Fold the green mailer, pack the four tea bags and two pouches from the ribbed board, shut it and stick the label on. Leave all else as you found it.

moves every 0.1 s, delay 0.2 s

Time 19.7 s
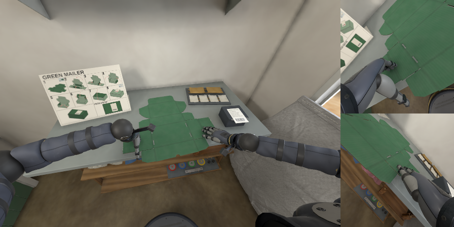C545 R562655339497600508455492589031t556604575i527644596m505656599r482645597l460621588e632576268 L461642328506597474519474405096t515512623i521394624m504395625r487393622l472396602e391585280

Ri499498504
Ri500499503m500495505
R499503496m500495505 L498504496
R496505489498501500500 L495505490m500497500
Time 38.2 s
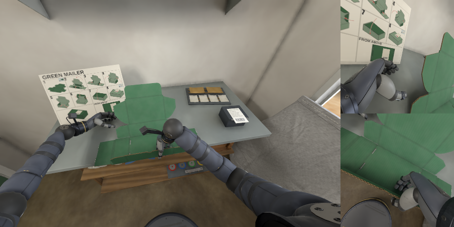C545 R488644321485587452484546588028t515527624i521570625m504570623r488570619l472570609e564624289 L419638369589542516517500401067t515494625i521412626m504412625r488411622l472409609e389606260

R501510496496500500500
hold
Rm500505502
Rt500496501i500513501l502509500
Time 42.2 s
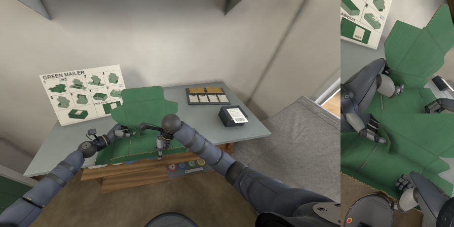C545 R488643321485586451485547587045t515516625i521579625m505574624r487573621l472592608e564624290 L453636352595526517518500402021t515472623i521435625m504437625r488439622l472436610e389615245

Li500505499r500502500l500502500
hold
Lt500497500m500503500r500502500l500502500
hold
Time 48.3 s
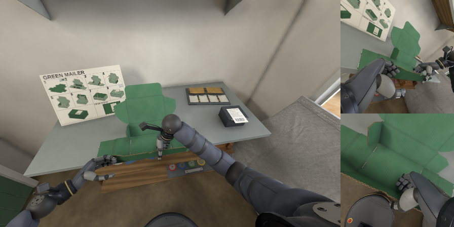C545 R488643321485586451486548587046t515517625i520582623m504574624r487573621l474595607e564624290 L441636306595525517518500402045t515484625i521424625m504426625r487423622l472420609e386608199

L525501523t500496500i500505500m500506500r500506500l500504500e494504526
L530502513t500495500i500504501m500506500r500506500l500504500
L533502508t500495500i500504501m500506500r500506500l500505500
L530501507t500495500i500505500m500506500r500506500l500505500
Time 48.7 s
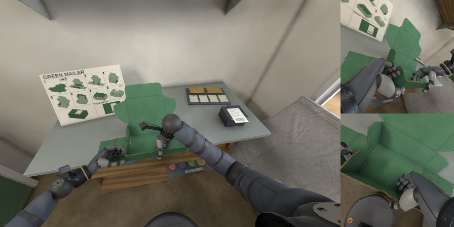C545 R488643321485586451486548587045t515517625i520582623m504574624r487573621l474595607e564624290 L451636316595525517518500402033t515479625i521432625m504432626r487430622l472425609e384611210

L518501505t499495500i500500499m500500499r500506500l500505500
L506502503t499495500m500498500r500506500l501505500
Lt500494500r500506500l501506500
Lt500494499r500501499l500506500
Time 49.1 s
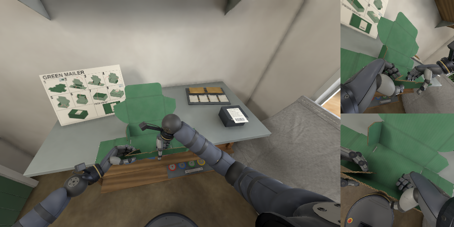C545 R488643321485586451486547587046t515517625i520582623m504574624r487573621l474595607e564624290 L459636317595526518518500402024t515473625i521434625m504435625r487437622l472432609e384611215

Lt500499500l500503500
Lt501494498i500502500m500502499
Lt501489497i500505499m500503499r501502499
Lt501486496i500506499m500504499
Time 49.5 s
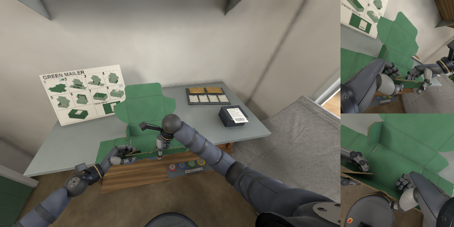C545 R488643321485586451485548587046t515517625i520582623m504574624r487573621l474595607e564624290 L459636317595526517518500402022t515470625i521433625m504434625r487437622l473437609e384611215

Ri501502501l498507497 L499501504
Rt500502499i502501501l496507497 Lt501488496i500504499m500503499l500501500
Ri502500501l494506498 Lm500503499
Rt500501500i502501502l492508497 Lt501491497i500503499l500502500
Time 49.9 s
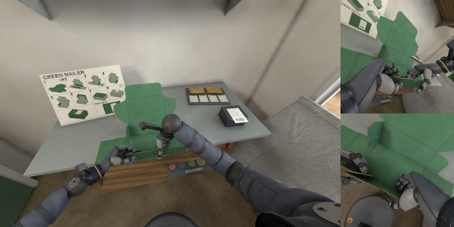C545 R488643321485586451486547587044t515518625i521581624m504574624r487573621l474594607e564624290 L460636316595526517518500402011t515464623i521439624m504438624r488439621l473437609e384611215

Rl491509496
Ri501505501l492510495
R500501502500500500500i499510500l494510495 L500501503t501492498
Ri498514500l496511495
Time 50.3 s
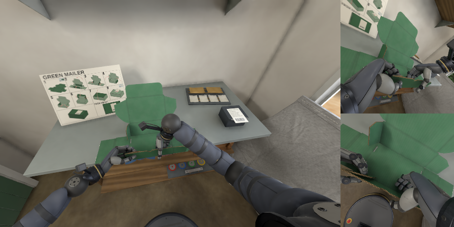C545 R488642321485586451485547587042t515519625i522579625m504574625r487573621l473595607e564624291 L460636316595525517518500402008t515462622i521440623m504439624r488439621l473439609e384611215

Ri496514499l501508495 Lm500502500l500501500
R501504500i497514499l503501499 Li500501500
Ri498514498l503498501 Li500502500m500503500l500502499
Ri500514499l502496502 Lt501492498m500503499
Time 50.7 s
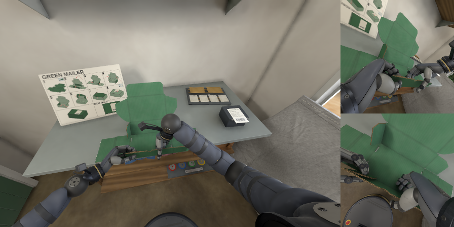C545 R487642321485587452485546588045t515519625i520586625m504574625r487573621l470606601e564624290 L460636316595526517518500402007t515462623i521441623m504439624r488438621l472438610e384611214

Ri502513499l501497502
R503507502497501499500i503505500 L500501500t502491497m500503499l500501500
R504515500494501499500i503506500l500498501 L499500499i500502500
R504520499492501499500i503506500l500500501 L499500498499501500500
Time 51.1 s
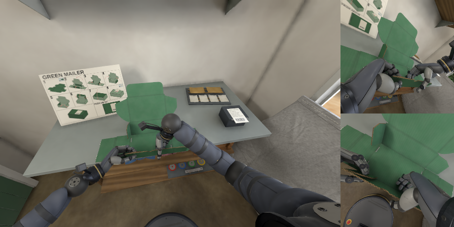C545 R488642321485586451485547587045t515519625i521586625m504574625r487573621l472602604e564624290 L460636316595526517518501402006t515462623i521442624m504440624r488438621l472439609e384611214

R504519496t500502499i501506500 Lm501504498r500503499
Ri498507500l499500500 Li500503499m501505498
Ri498507500l497502499
Ri498506500l496502499
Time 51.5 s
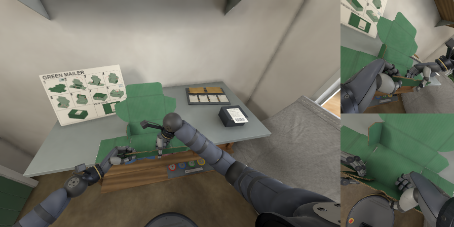C545 R488642322483585450485548587045t516518624i523583624m504574625r487573621l474600604e564624290 L460636316595526516517500401006t515461623i521441624m504439625r488438621l472438609e384611214

Ri498506500l496501500 Lt501495498i500502499m500503499r500502499
R503518496 Lt500499500i500501500m500501500r500501500l500501500
Lt500501500i500499500m500499500r500499500l500499500
Lt500502500i500497500m500497500r500497500l500497500
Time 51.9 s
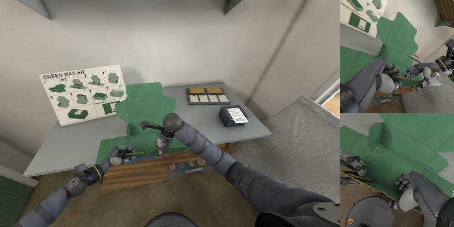C545 R488642322484586451485547587045t515518624i523583624m504574625r487574621l473600604e564624290 L460636316595526516517500401007t515462623i521441624m504439625r488438621l472438609e384611214

Lt500503500i500496500m500496500r500496500
Lt500507500i500494500m500495500r500495500l500493500
Lt500515501i500487501m500490500r500490500l500490500
Lt500514501m500488500r500491500l500490500
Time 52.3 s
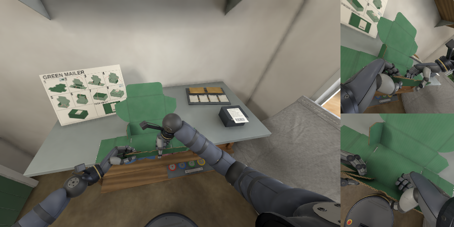C545 R488642322484586451485547587045t515518624i523583624m504574625r487574621l473601604e564624290 L460636316595526516517500401015t515466623i521437624m504434625r488433622l472434610e383611214

Li500492501m500489500r500495500l500493500
Lt500505500i500498500m500493499
Lm500501500
Lm500504500
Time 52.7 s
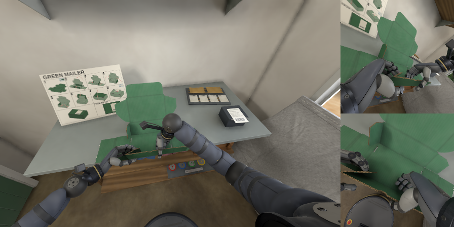C545 R488642322484586451485547587045t515518624i523583624m504574625r487574621l473601604e564624290 L460636316595526516517500401041t515479624i521425625m504421625r488425622l473424610e383611214

L494501503
L477501503m500502500
L460500502
L449495500500501500500
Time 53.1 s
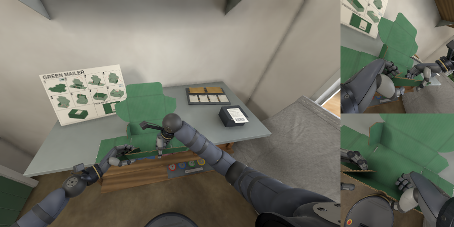C545 R488642322484586451485547587045t515518624i523583624m504574625r487574621l473601604e564624290 L455636316595526516517500401041t515481624i521425625m504425625r488425622l473423610e384611212

L445490498
L450486495e489482488
L462486494
L481492498
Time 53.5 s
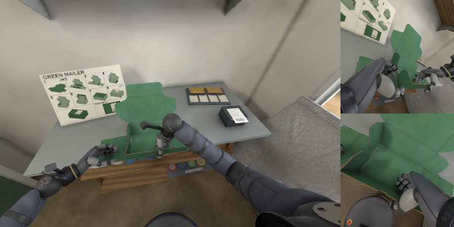C545 R488642322484586451485547587045t515518624i523583624m504574625r487574621l473601604e564624290 L433632314595526516516500401040t515481624i521426625m504425625r488425622l473423610e382606206

L495499502
hold
hold
hold
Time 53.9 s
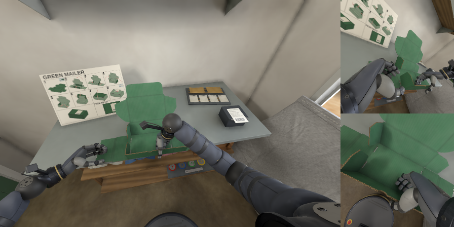C545 R488642322484586451485547587045t515518624i522583624m504574625r487574621l473601604e564624290 L428629313595526516516500401040t515481624i521426625m504425625r488425622l473423610e380604204

hold
L501501502
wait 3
Lt508497501i500493501m500498501
Lt533481497i501475498m500485503r499492501l499498499
Lt550460483i503452488m500463501r498476501l496489498
Lt544442466i505446477m500434483r496447489l493477493
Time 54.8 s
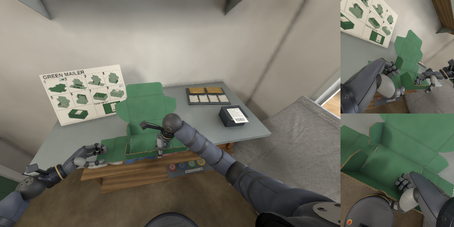C545 R488642322484586451485547587045t515518624i522583624m504574625r487574621l473601604e564624290 L428629313595526516516500401042t520479625i521421626m504424626r488425622l473423610e380604204

Lt513437456i504460476m500446480r496445479l490464483
Lt488453466i502481485r497461478l492467479
Lt489477481i501492492m500489491r499483486
Lt493491493i500496496m500493493r500492493l498492492
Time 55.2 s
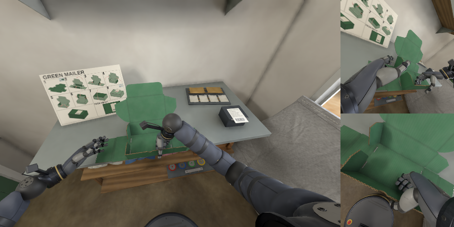C545 R488642322484586451485547587045t515518624i522583624m504574625r487574621l473601604e564624290 L428629313595526516516500401038t570412585i526362603m504357612r483367609l463392598e380604204

Lt495496498m500494494l499497497
L501501506503504502500t495498500m500496496
L501501510509510506500
L501501513514513508500
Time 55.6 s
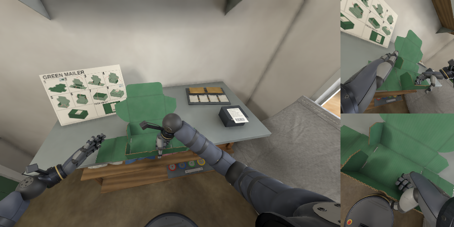C545 R488642322484586451485547587045t515518624i522583624m504574625r487574621l473601604e564624290 L428630313595526515515501401029t558397574i526357597m504348603r483355598l460377586e381605205

L501502514515515509500
L501502514516516509500
L501501514516515509500
L502501514516515509500
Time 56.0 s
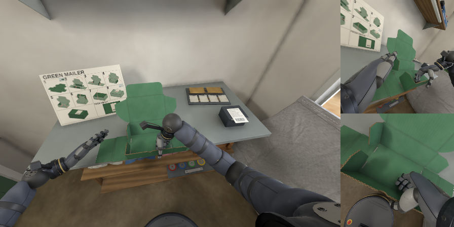C545 R488642322484586451485547587045t515518624i522583624m504574625r487574621l473601604e564624290 L429630317593536502494522403030t555396574i526356597m504347602r483355598l460377585e384612217

L502502513516515510500
L502501514516515510500
L502501514516515510500
L502501513516516509500
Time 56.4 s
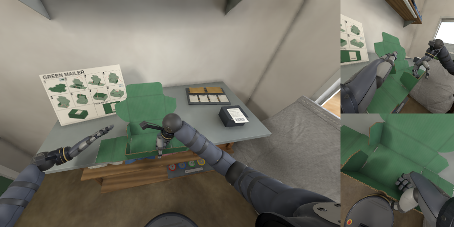C545 R488642322484586451485547587045t515518624i522583624m504574625r487574621l473601604e564624290 L429631321587549492468543415030t555396574i526356597m504347602r483355598l460377585e386615230

L502501513516516509500
L504502514516515509500
L506502515516515510500
L510504517515516510500
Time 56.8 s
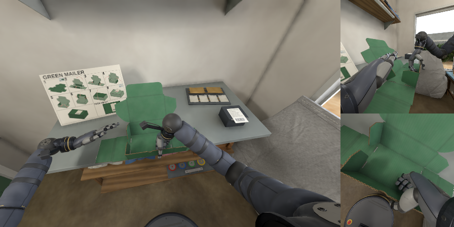C545 R488642322484586451485547587045t515518624i522583624m504574625r487574621l473601604e564624290 L430631326576563487444555439030t555396574i526356597m504347602r483355598l460377585e389614245

L515506521514516509500
L524510524508512506500
L533514526500506503500e519498531
L528518520
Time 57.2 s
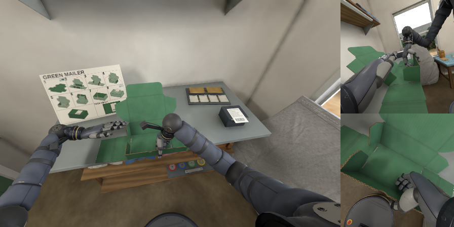C545 R488642322484586451485547587045t515518624i522583624m504574625r487574621l473601604e564624290 L435633333564576486425557467030t555396574i526356597m504347602r483355598l460377585e394612260

L515520510498500500500
L505520501
L502517496
L502511492
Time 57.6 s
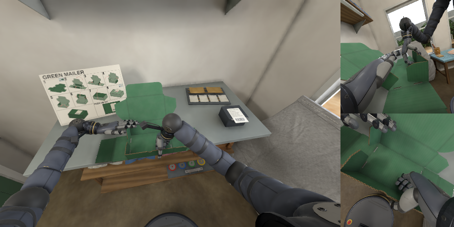C545 R488642322484586451485547587045t515518624i523583624m504574625r487574621l473601604e564624290 L444640338562576482423555468030t555396574i526356597m504347602r483355598l460377585e400613266

L502505489r500503503
L502504487r500503502
L502504487r499501501
L502506490501500500500r499498497l500502502
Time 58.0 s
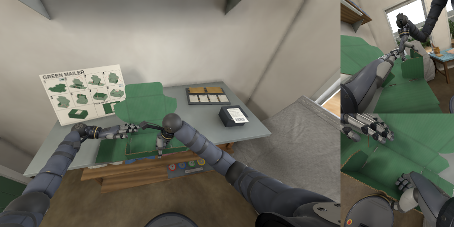C545 R488642322484586451485547587045t515518624i523583624m504574625r487574621l473601604e564624290 L445643334562576483423556468030t555396574i526356597m504347602r483357600l460376584e398615260

L501508494504499501500
L500510500508500502500
L499512504510500502500r500499499l499502502
L499512505509500501500
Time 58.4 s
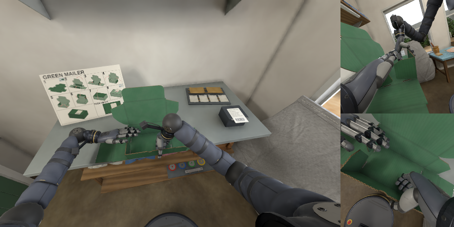C545 R488642322484586451485547587045t515518624i523583624m504574625r487574621l473601604e564624290 L446645330562578488423557471030t555396574i526356597m504347602r482356598l461377584e397617255

L500513504507500501500l499502503
L500515504504500501500
L499517503502500502500t502501501
Rt500502500i497499501l499502499 L499517502500500502500t502502502l499503504
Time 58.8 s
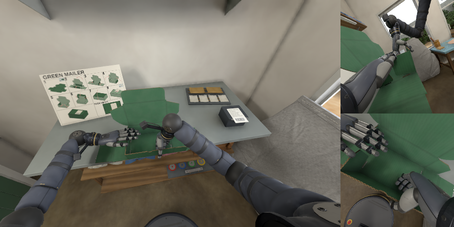C545 R488642322484586451485547587045t515519624i523583624m504574625r487574621l473601604e564624290 L446648332561580499422559480029t555395573i526356597m504347602r482355597l460376583e399619254

Rt500503499i497497501 Lt503502503l498505506
Rl499503498 Lt504504505l498506507
Ri498500500l497502499 Lt504504506l498507508
Ri498504501l496501500 Lt505505506l497507507
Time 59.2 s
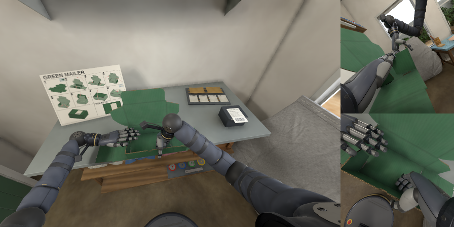C545 R488643322484586451485547587040t515522624i521580624m505574624r488573621l474602603e564624291 L445649333560580503422560483026t552393571i526356597m504347602r482355597l461374581e399619255

Ri499507500 Lt506506506
R499502504499500500500 L499502504499500500500t505505506
Ri500506500 Lt508506505l497505505
Ri502506500l498501500 Lt508506505l499504504
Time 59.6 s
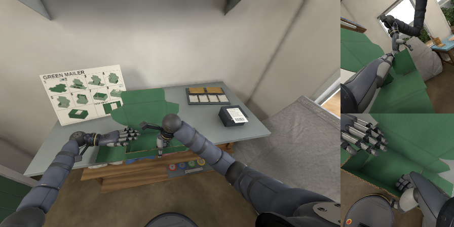C545 R488643322485586452486547587038t515523623i520579624m505573624r488573621l474602603e564624291 L445648333561579503422560483027t550393572i526356597m504347602r482355597l460377585e398619255

Ri503506500 L501505499499500501500t506505505
Rt500502499l498501500
Rt501503498 L500507499
Rt501503499 Lt506505503l501500501
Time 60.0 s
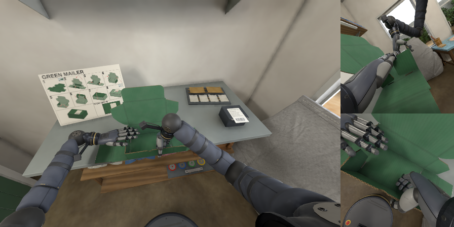C545 R488642322485586452485546587040t515523623i521582624m504574625r487573621l471602604e564624290 L445647333561579503422561483030t556396575i526356597m504347602r482355597l458381589e398619254

Ri500503500 Lt505504503l501500500
R500504501t500501500i499501501l498501500 L500508499l501499499
R500509498496500500500t500503499i498499501 L500514497498500502500l501499499
R501515496493500500500t501504498i497498501l498501500 L501522496497500503500t504504503l501498499
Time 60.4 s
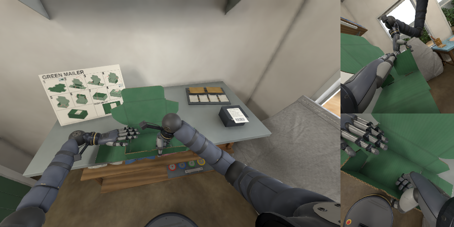C545 R488642322485586451485547587038t516525622i522583624m504574625r487573621l470603603e564624290 L445647333561579503423561483030t556397575i526356597m504347602r482355597l459380588e399619254

R501517494493500499500t501504497i497499500l497501499 L501523495497500503500
Ri498502500l498499500 Lt508506505
R500517498493500500500t500501499i500505500 Ll498504505
R501516499i502506500 L500520500t512508506
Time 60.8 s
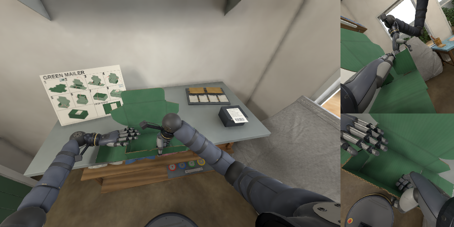C545 R488643322485586451486547587032t517530619i519580624m504574625r487573621l470607600e563624291 L445649333561579502422560482027t550393572i526356597m504347602r482355597l462373580e399619255

Ri503506500 Ll497505506
L500522500498500503500t513509506l496506507
Ri503506500l498498502 L500524501499500504500t513509506l496506507
L500525500t512510507l495507507
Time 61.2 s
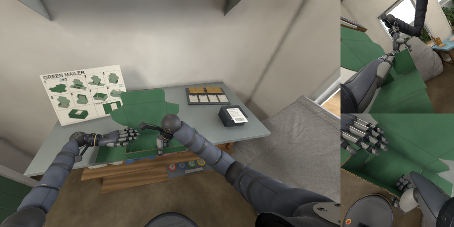C545 R488643322486586452486547587032t517530619i521580624m505574624r487573621l471607600e563624291 L445649333561579504422561482027t552393571i526356597m504347602r482355597l463373580e399619255

L500525499496501503500t514511508l495507507
Ri500505500 Ll494508507
Lt516512509l494508507
Ri498504500l498498501 Lt517513509l494508506
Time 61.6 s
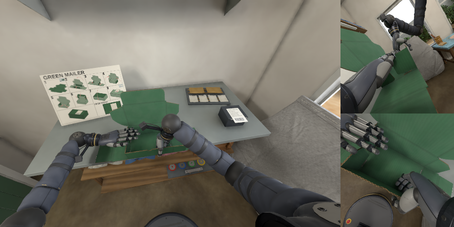C545 R488643322485586451486547587032t517530619i522581623m505573624r487573621l471608600e563624291 L444649334561579506422561484027t551394571i526356597m504347602r482355597l462375583e399619255

Ri498503500 Lt516513509l495506505
Ri498501501 Ll496505503
Ri498500501l498499501 L501524497l498504503
Lt516514509l499505505
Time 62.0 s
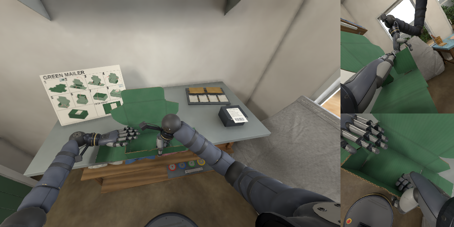C545 R488643322485586451486547587031t517530619i521580623m504573624r487572621l471607601e563624291 L444649334561579505422561483027t553394571i526356597m504347602r482355597l458377584e399619255

Ri498502501l499500500
Ri500504500 Lt515513510l500505506
Ri501506500 L501525496498501504500t511511511r500501501
R500515499i502506500 L502525495497501503500t508510511l500505506
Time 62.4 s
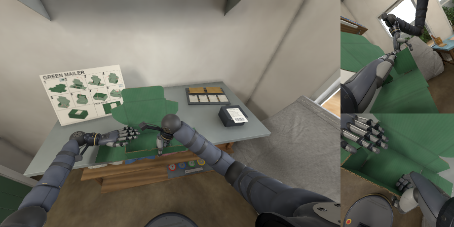C545 R488643322485586451486547587031t517530619i520579624m504573624r487573621l471607601e563624291 L444649334561579503423561482029t553395571i526356597m504347602r482355597l458377583e399619256

Ri503506500 Lt507510512l500506507
Lt511511511l500506507
L501526496t511511510r500501501
Ri500505500 Lt509509510l500506508
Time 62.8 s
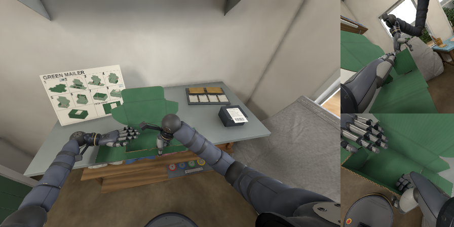C545 R488643322485586451486547587031t517530619i522580623m505573624r487573621l472607601e563624291 L444649334562579503423561481028t548395573i526356597m504347602r482355597l459376583e399619256

Ri499504500 Lt508509509l500507508
Ri498504500 Lr500501501
Ri498503501 Lt511509508l499507508
Ri498501501l499500500 L501525497496501504500r500500501l498506507
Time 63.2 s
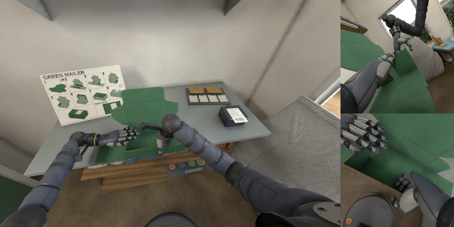C545 R488643322485586451486547587031t517530619i522580623m505573624r487573621l472607600e563624291 L444649334562579504423561482028t541394576i526356597m504347602r483356598l461376583e399619255

Ri498500501 Lt514509508r500500501
Ri498501501 L502523495494501504500r500499500l498508508
Ri498502501 L502522493491501503500r499499499l498508509
Ri499505500 L502522493491501503500r499501501l498508509
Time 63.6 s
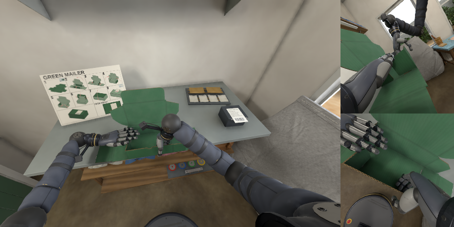C545 R488643322485586451486547587031t517530619i520579624m504573624r487573621l471607601e563624291 L444649334561579504423561482028t540394576i526356597m504347602r483356598l461376583e399619255

Ri500506500 L501523495493501503500t515509507r499503504l497508509
Ri501506500 Lr499500499
Ri502506500 Lt515508506r499498497
Ri503506500 Ll497509509
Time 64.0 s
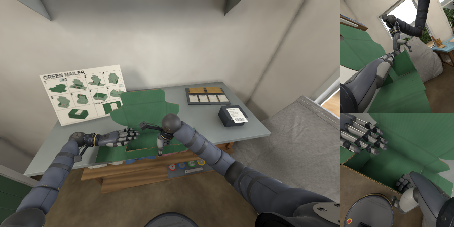C545 R488643322485586451486547587031t517530619i520579623m504573624r487573621l471607600e563624291 L445648333562579502423561480028t541395577i526356597m504347602r483357600l461376584e398619254

Lt515508505r500499499l496510509
Rl499500500 Lt515508505
Ri500504500 Lt516508504
R499511501498499502500i500502500m500501500l499500500
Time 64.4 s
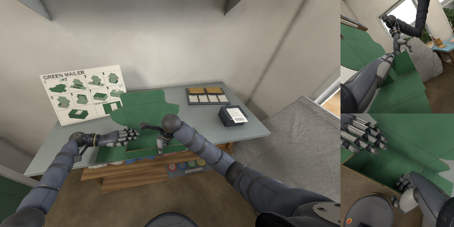C545 R488643322485586451486547587031t517530619i522580623m505573624r487573621l472607600e563624291 L445648333562579502423561480028t542394577i526356597m504347602r482355597l461378586e398619254

R499505501506500503500i500501500l500501500 Lt516508504l495507507
R499493502512500504500t500498500i500502500m500503500r500503500 Lt515507504l495507507
R499479504517500504500t500496500i500504500m500504500r500505500l500501499 Ll495508508
R500462503519500504500t499485504i500509502m500511501r500513500l500499501 Lt512506504
